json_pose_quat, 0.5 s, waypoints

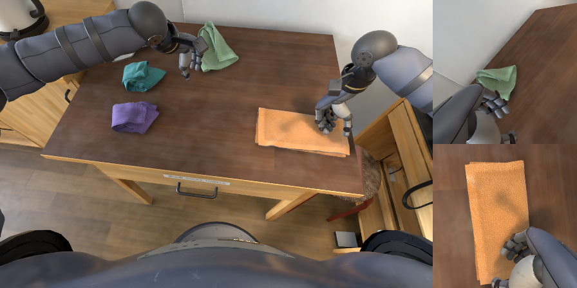R 419 -328 852, -52 -42 -74, 58 46 -67, 38, tips 15 20 124, 21 74 125, 4 73 125, -13 74 122, -28 76 110. L 587 71 907, 0 0 -100, -91 42 0, 30, tips 15 -24 124, 21 -70 125, 4 -69 125, -12 -70 122, -27 -72 109. Base. Head 0 62. Camera 115 0 1347, 47 0 -88, 0 -100 0
{"right": {"position": [0.419, -0.328, 0.852], "rotation": [0.156, -0.408, -0.840, 0.323], "gripper": 0.038, "thumb": [0.015, 0.020, 0.124], "index": [0.021, 0.074, 0.125], "middle": [0.004, 0.073, 0.125], "ring": [-0.013, 0.074, 0.122], "little": [-0.028, 0.076, 0.110]}, "left": {"position": [0.587, 0.071, 0.907], "rotation": [0.000, 0.537, -0.844, -0.001], "gripper": 0.030, "thumb": [0.015, -0.024, 0.124], "index": [0.021, -0.070, 0.125], "middle": [0.004, -0.069, 0.125], "ring": [-0.012, -0.070, 0.122], "little": [-0.027, -0.072, 0.109]}, "base": [0.000, 0.000, 0.000], "head": [0.000, 1.082]}

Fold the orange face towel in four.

{"right": {"position": [0.432, -0.279, 0.870], "rotation": [0.077, -0.315, -0.922, 0.212], "gripper": 0.046, "thumb": [0.015, 0.016, 0.124], "index": [0.021, 0.077, 0.125], "middle": [0.004, 0.077, 0.125], "ring": [-0.013, 0.077, 0.122], "little": [-0.028, 0.079, 0.110]}, "left": {"position": [0.587, 0.071, 0.908], "gripper": 0.031, "index": [0.021, -0.069, 0.125], "middle": [0.004, -0.070, 0.125], "little": [-0.028, -0.072, 0.109]}}
